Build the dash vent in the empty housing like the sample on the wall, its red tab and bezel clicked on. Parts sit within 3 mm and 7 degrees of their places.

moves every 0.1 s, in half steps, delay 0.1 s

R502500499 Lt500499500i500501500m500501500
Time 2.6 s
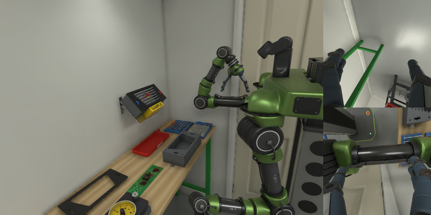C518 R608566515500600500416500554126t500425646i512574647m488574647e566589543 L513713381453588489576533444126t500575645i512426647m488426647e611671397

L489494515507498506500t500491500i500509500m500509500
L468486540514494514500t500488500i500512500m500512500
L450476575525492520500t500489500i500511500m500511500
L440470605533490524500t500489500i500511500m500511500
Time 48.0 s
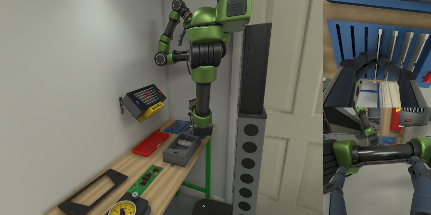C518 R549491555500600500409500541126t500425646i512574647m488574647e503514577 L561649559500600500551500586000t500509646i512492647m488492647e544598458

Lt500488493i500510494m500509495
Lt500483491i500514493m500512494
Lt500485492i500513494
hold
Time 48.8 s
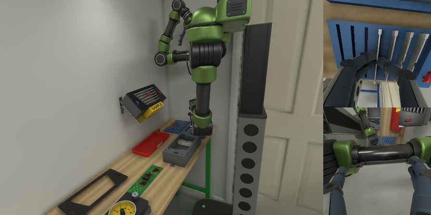C518 R549491555500600500409500541126t500425646i512574647m488574647e503514577 L561648559500600500551500586000t500507644i512493646m488493646e544598457

L465424436
L451418412
L442418394
L434440378499500498500
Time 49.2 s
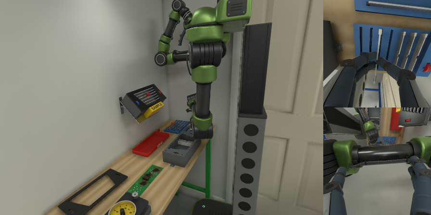C518 R549491555500600500409500541126t500425646i512574647m488574647e503514577 L555635548500600501551500586000t500507644i512493646m488493646e542600447

L426466368500500496500
L423488360500500494500
L421496361500500496500
L426500363500500496500
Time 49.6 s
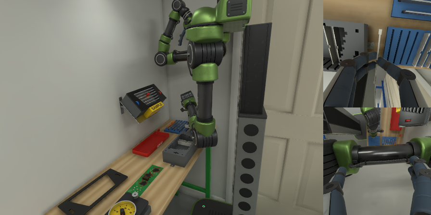C518 R548491555500600500409500541126t500425646i512574647m488574647e503514577 L542629526503600501551497586000t500507644i512493646m488493646e543600426

L430502373500500496500
L442504394
L454506415499500498500
L465508436
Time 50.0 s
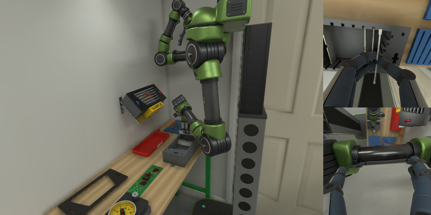C518 R548491555500600500409500541126t500425646i512574647m488574647e503514577 L530629506506600502551495586000t500507644i512493646m488493646e552597413

L472510451
L483508468
hold
hold
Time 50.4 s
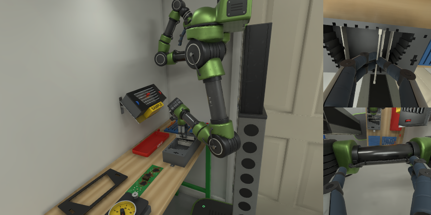C518 R548491555500600500409500541126t500425646i512574647m488574647e503514577 L525631498506600502551495586000t500507644i512493646m488493646e557596410

hold
hold
L502504499496500501500
L502510499493498505500
L502512499
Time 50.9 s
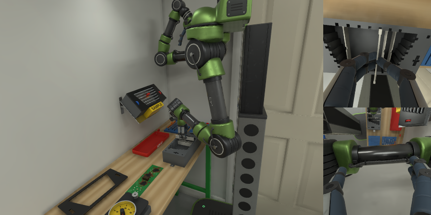C518 R548491555500600500409500541126t500425646i512574647m488574647e503514577 L525631498505600501551497586000t500507644i512493646m488493646e556596410

L502510499496498501500
L500506500
L499504498499498498500
L498504501
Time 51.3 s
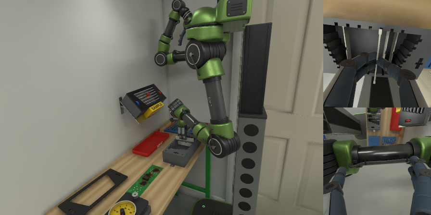C518 R548491555500600500409500541126t500425646i512574647m488574647e503514577 L525633498504600498550499586000t500507644i512493646m488493646e556596410

L496504501500500500500
L499504503501500504500
L500502500
L502502499502502506500
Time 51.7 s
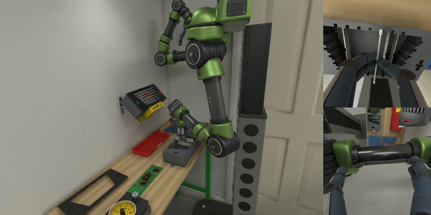C518 R548491555500600500409500541126t500425646i512574647m488574647e503514577 L525634498504600499550499587000t500507644i512493646m488493646e556596410

L502504499498502507500
L504506500495502508500
L504506500491500510500
L504504500
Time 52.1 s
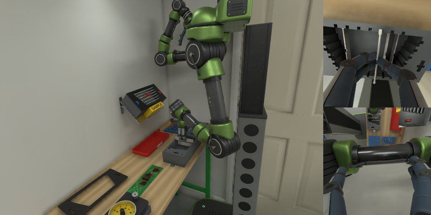C518 R549491555500600500409500541126t500425646i512574647m488574647e503514577 L525635498500600497551502586000t500507644i512493646m488493646e554596410

L504502499496500506500
L502500499499500503500
hold
Li500514493
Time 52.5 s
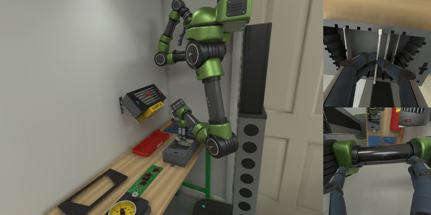C518 R548491555500600500409500541126t500425646i512574647m488574647e503514577 L525635498497600495551506586000t500507644i512493646m488493646e553596410

L502502499
L503518501494500507500
L504534500489500511500
L504538500489500511500
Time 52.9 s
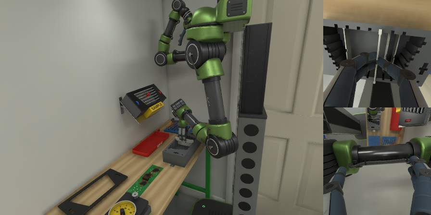C518 R548491555500600500409500541126t500425646i512574647m488574647e503514577 L525637499495600493550508586000t500507644i512493646m488493646e552597410

L502532499
L502524499
L502520499
L502514499
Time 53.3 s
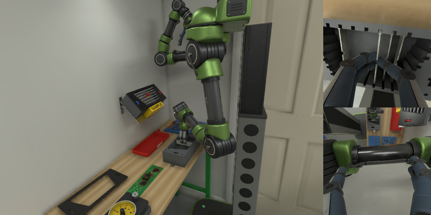C518 R548491555500600500409500541126t500425646i512574647m488574647e503514577 L525642499492599489550514586000t500507644i512493646m488493646e551597409

L502508499t500489495i500510495m500508497
Lt500496499i500504499m500503499
Lt500501500i500499500m500499500
Lt500502500i500498500m500498500
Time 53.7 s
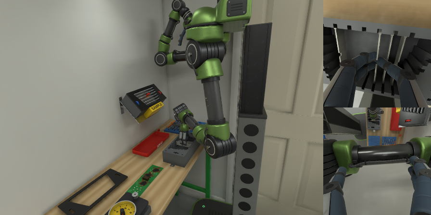C518 R548491555500600500409500541126t500425646i512574647m488574647e503514577 L525644499492599489550513586000t500508645i512493647m488492646e551597409

Lt500503499i500497499m500497499
hold
Lt500502500i500498500m500498500
Lt500502500
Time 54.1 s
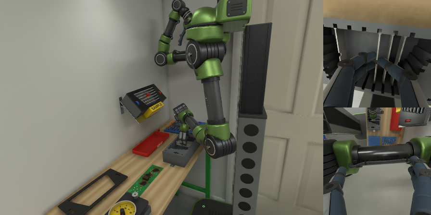C518 R548491555500600500409500541126t500425646i512574647m488574647e503514577 L525644499492599489550513586003t500510644i512490646m488490646e551597409

hold
L502496499t500502501
L502476499504500499500t500503501
L503452503507500495500t500504502
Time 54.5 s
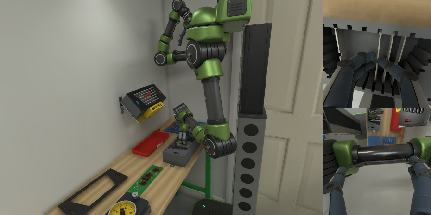C518 R548491555500600500409500541126t500425646i512574647m488574647e503514577 L525643499492599489550513586005t500511644i512489646m488489646e551597409

L514436518515502488500t500502501i500499500
L527436543520502484500
L547456578517502487500
L565476608
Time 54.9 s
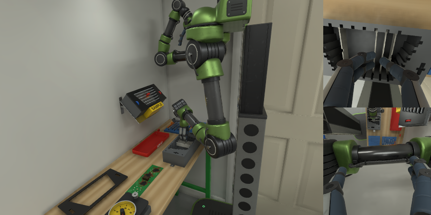C518 R548491555500600500409500541126t500425646i512574647m488574647e503514577 L528634503498600498551503586008t500514645i512488646m488489646e550597412

L577492627
L581498632
L575504623
L568512611
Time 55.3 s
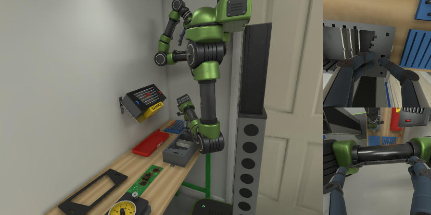C518 R548491555500600500409500541126t500425646i512574647m488574647e502514576 L540632524500600500552501586008t500514645i512488646m488489646e542600429

L562520600
L557526594
L556530590
L554532591
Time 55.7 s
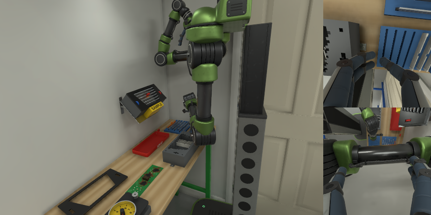C518 R549491555500600500409500541126t500425646i512574647m488574647e502514576 L551635542500600499551501586008t500514645i512488646m488489646e542600445

L554532591
L554530591
L550526579
L542520565
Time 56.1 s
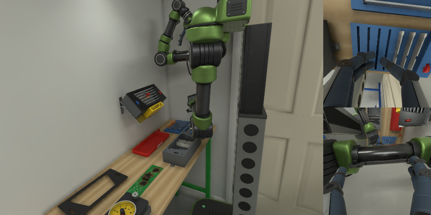C518 R548491555500600500409500541126t500425646i512574647m488574647e503514576 L560641557500600499551501586008t500514645i512488646m488489646e544597459

L526512539
L513506517
hold
hold
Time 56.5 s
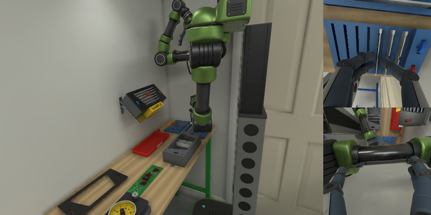C518 R549491555500600500409500541126t500425646i512574647m488574647e502514576 L565643564500600500551500586008t500514645i512488646m488489646e546596464

hold
hold
hold
L502508499
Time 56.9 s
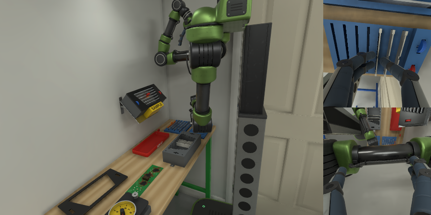C518 R549491555500600500409500541126t500425646i512574647m488574647e503514577 L565644564500600500551500586008t500514645i512488646m488489646e546596464

L502520499
L501528497
L499528498
L499520498
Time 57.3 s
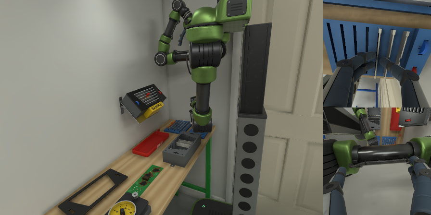C518 R549491555500600500409500541126t500425646i512574647m488574647e502514576 L565647564500600500551500586008t500514645i512488646m488489646e546596463

hold
hold
Lt500496500i500504500m500503500
Lt500495500m500504500
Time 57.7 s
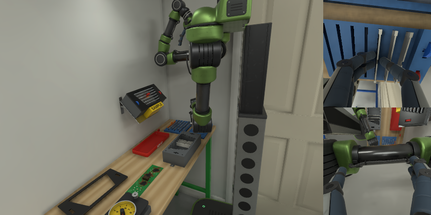C518 R549491555500600500409500541126t500425646i512574647m488574647e503514577 L565649565500600500551500586008t500514645i512488646m488489646e545596464

Lt500495500i500505500
Lt500495500i500505500m500504500
Lt500499500m500504500
Lt500496498i500503499m500502499
